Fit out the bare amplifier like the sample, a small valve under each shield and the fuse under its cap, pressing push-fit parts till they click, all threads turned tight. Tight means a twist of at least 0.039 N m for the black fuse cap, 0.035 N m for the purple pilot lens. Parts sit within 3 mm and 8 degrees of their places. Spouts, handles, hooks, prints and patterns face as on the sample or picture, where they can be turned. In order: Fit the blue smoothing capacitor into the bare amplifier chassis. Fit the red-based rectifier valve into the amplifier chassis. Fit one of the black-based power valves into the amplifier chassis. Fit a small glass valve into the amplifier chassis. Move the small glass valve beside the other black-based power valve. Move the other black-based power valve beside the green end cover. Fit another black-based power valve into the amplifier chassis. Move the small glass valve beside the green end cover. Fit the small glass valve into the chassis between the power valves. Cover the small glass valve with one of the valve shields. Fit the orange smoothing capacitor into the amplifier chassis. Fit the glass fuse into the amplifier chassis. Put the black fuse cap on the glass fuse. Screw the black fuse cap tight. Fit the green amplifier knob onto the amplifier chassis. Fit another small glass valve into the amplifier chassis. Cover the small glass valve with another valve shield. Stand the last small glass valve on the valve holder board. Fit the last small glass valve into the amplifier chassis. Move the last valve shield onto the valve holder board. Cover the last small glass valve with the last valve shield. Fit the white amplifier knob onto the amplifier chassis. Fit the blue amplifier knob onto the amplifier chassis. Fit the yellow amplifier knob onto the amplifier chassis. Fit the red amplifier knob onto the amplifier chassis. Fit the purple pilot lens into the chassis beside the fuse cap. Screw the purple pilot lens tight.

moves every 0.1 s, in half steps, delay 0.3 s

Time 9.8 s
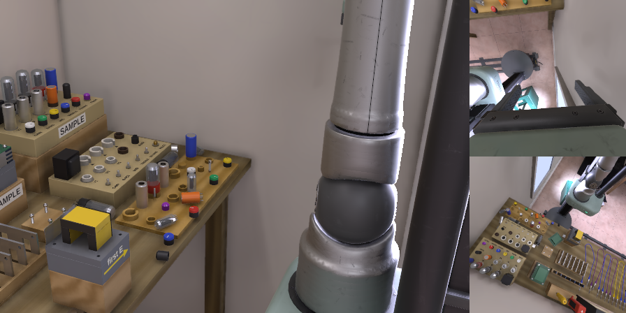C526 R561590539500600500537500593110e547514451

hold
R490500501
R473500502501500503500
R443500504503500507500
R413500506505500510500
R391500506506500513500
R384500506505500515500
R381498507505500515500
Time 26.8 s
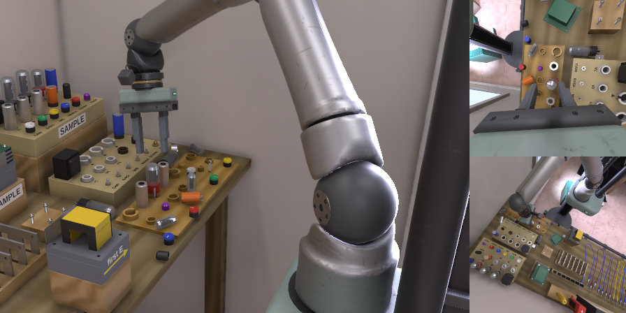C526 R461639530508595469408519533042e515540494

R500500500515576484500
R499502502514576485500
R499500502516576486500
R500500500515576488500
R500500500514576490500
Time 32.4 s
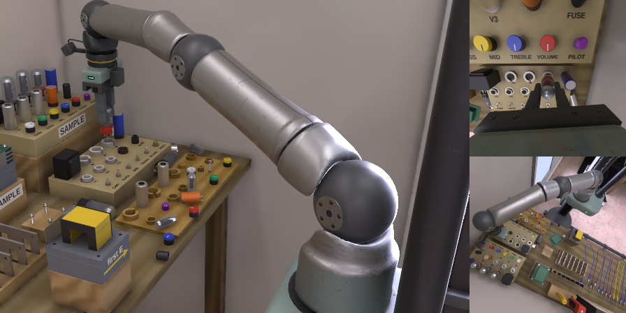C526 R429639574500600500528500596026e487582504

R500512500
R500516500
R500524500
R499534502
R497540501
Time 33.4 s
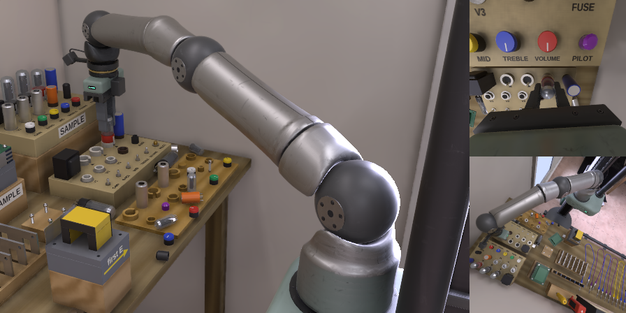C526 R430645574499600500528500596026e487583505

R497508501
R497504501
R497504501502500501510
R497504501500500500509
R497502501500500500500
R500500500
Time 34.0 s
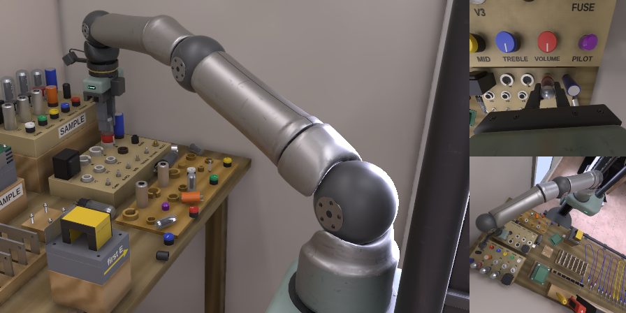C526 R429645574500600500528500596026e487582505

R500496500
R499488502
R500472500
R502448497500498500500
R502434489500492500500
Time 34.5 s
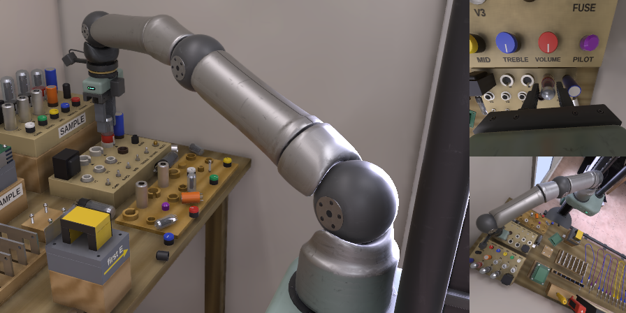C526 R429645574500600500528500596035e487582505

R502442468500476500500
R502458444500460500540
R506476421500444500540
R508492403500432500540
R508498391500424500531
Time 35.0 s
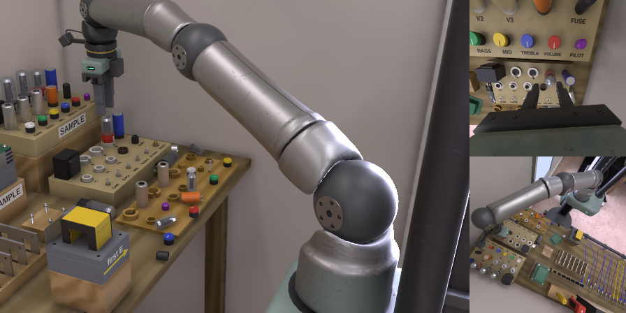C526 R429631570500600500516500599035e489567499

R509500387499420497500
R510502385499420497500
R510504385498420499500
R510516392498422499500
R508534398500428500500
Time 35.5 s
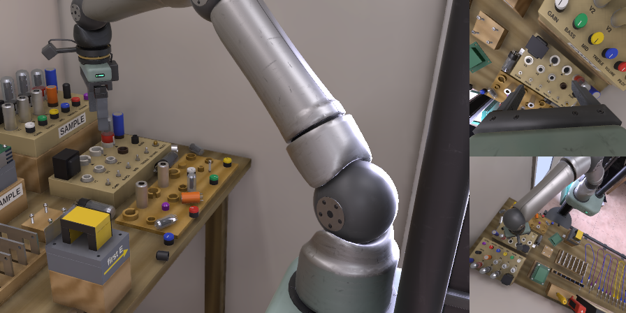C526 R431629542500600500449500586096e498542484

R505558422500444500500
R504576450498466499500
R501586477498484499500
R500586493
R500568500
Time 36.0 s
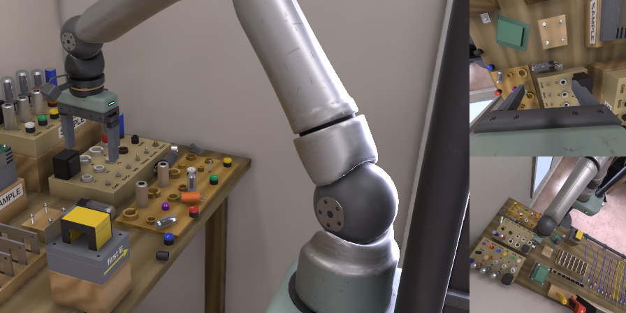C526 R433638516500600501408500539096e502535478

R499546502
R500522500
R502508501
hold
hold
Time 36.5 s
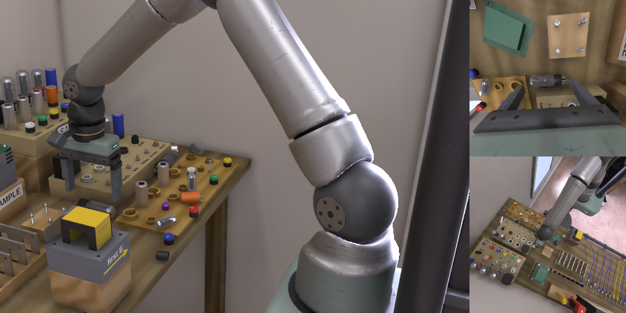C526 R433656514500600500406500535096e496542482

R500510500
R500520500
R499526502
R499524502500502500500
R500518500
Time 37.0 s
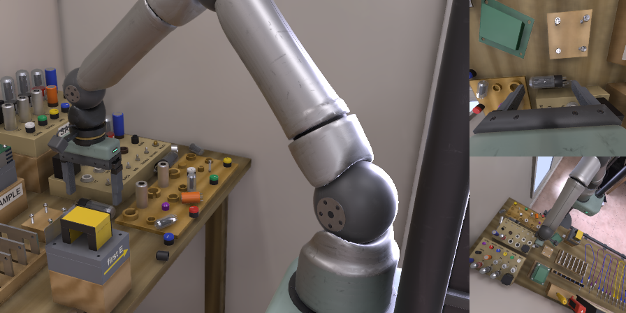C526 R433658514500600500406500535096e496543483

R500514500
hold
R500502500
R500500500500500500497
R500500500
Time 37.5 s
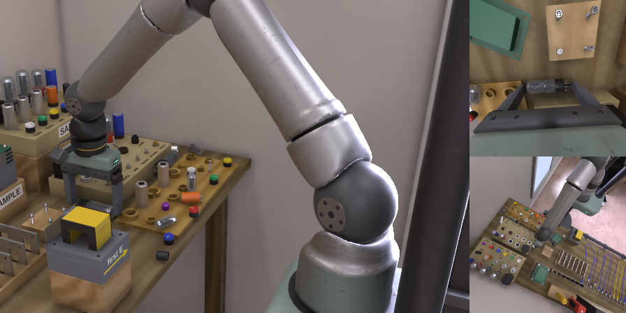C526 R433663514500600500407500536096e494545484

R500500500500500500497
hold
R500500500500500500497
hold
R500500500500500500497
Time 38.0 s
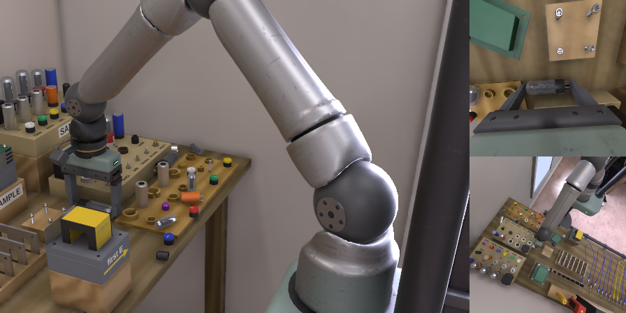C526 R433664514500600500407500536091e494545484

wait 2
R500498500
R500496500
R500490500
R500486500
R500490500
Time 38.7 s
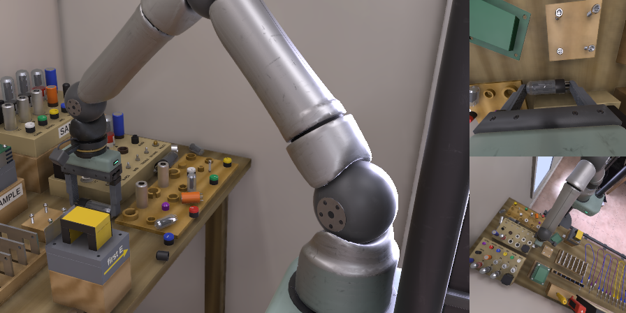C526 R433663514500600500407500536087e494545484

hold
R500500500
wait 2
R499496497
R497492491
R495494482
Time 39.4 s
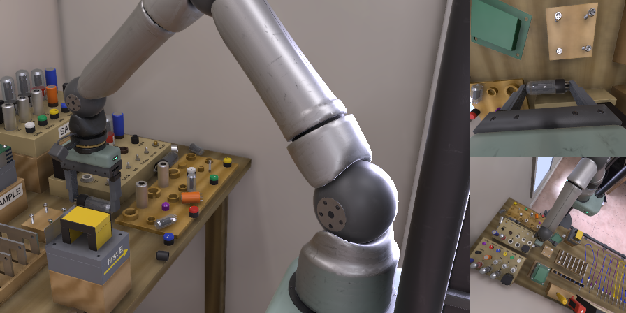C526 R433661514500600500407500536087e495544483

R492498478
R493498481
R494500487
R497508493
R499516497
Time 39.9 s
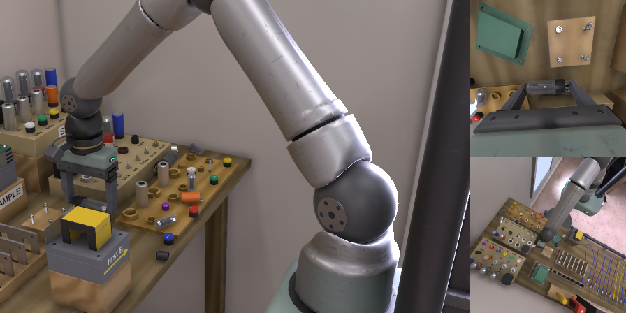C526 R432660510500600500407500536087e494542481

R500516500
R500512500
R500508500
hold
R500502500
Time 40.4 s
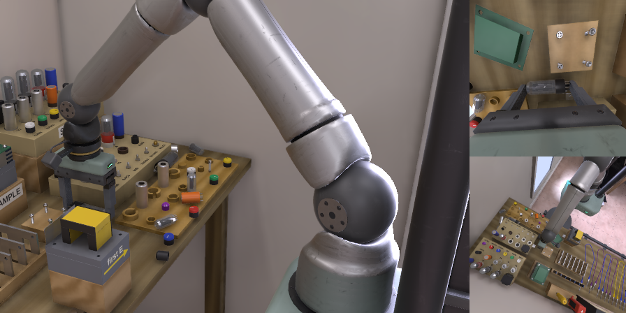C526 R431663509500600500407500536087e493544481

hold
hold
R500502500500500500511
hold
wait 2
R500494500
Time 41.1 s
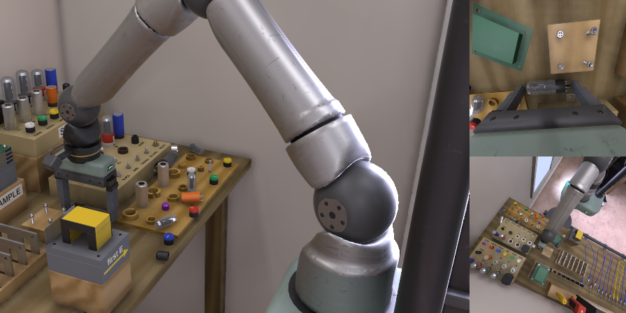C526 R431664509500600500407500536098e493544482

R500482500
R501468498499502502500
R501454498499506502500
R503454499502518504500
R503468499503534509500
R506486499503550514500
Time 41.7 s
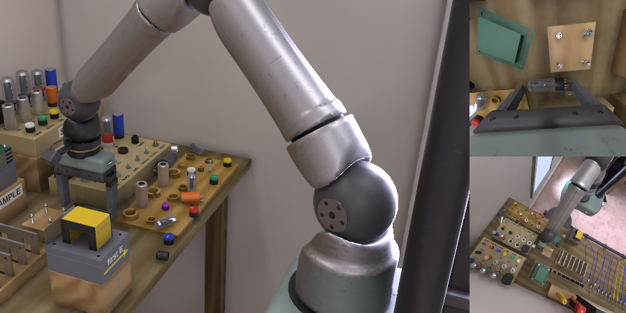C526 R432659509499600500407500537098e495541480

R507494497501562517500
R507498497499568521497
R509500497496570521500
R509500497495570523497
R508498498492568523500
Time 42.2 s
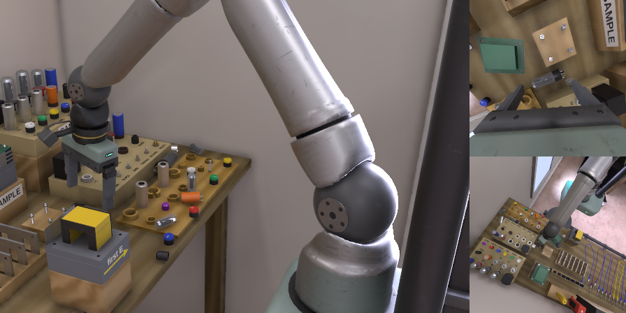C526 R433653508488599504432489573098e500534473

R508498498489568524497
R507498497488568526500
R508500495487562525497
R508504495485556524500
R506512499488542518497
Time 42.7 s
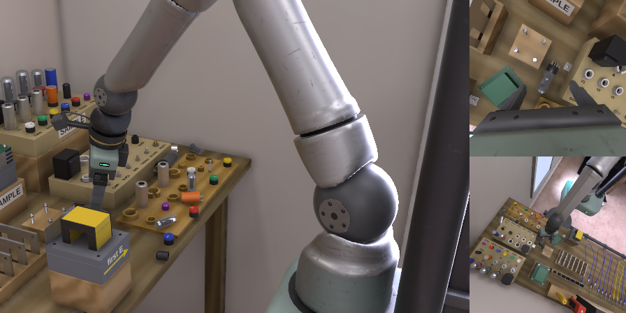C526 R435652508471595511495487599089e504529468

R504520500493524510500
R503518499497512505497
hold
R498504499500500500497
R498504499498498499500
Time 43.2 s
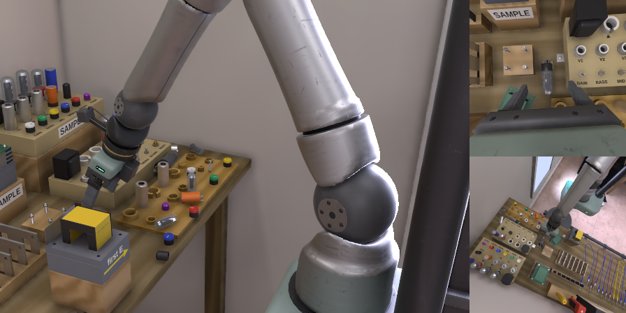C526 R437655507461591515535499594083e506529470

R498504499497498501497
hold
R497504498498498499497
hold
R499500502500498500497
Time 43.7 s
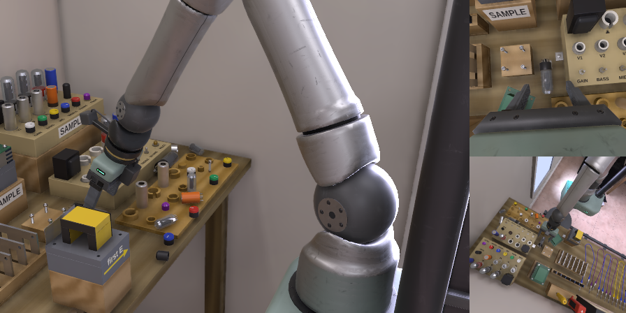C526 R437655507460590516537500593074e506529471

hold
R500500500500500500497
hold
R500500500500500500497
hold
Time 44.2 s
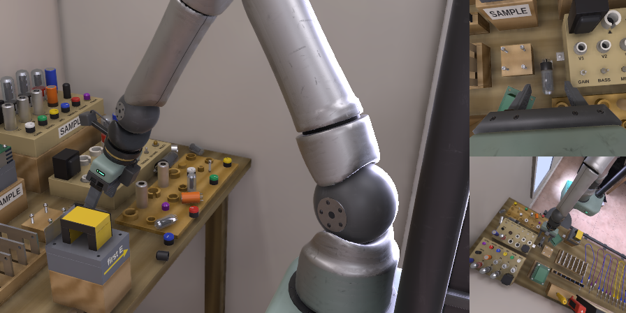C526 R437656507461591515536500593065e506529471

R500498500500500500497
hold
R500500500500500500497
hold
R500500500500500500497
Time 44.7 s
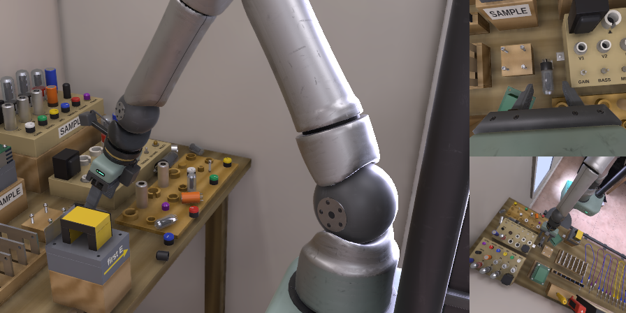C526 R437656507461591515536500593059e506529471

hold
R500500500500500500497
hold
R500500500500500500497
hold
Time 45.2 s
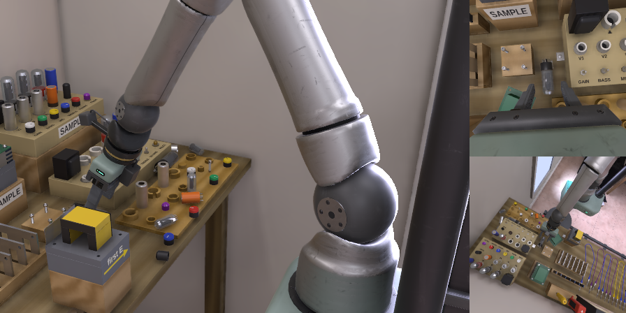C526 R437656507461591515536500593050e506529471

R500506500500500500495
R497514501
R497522501500502500500
R497526501
R498526499
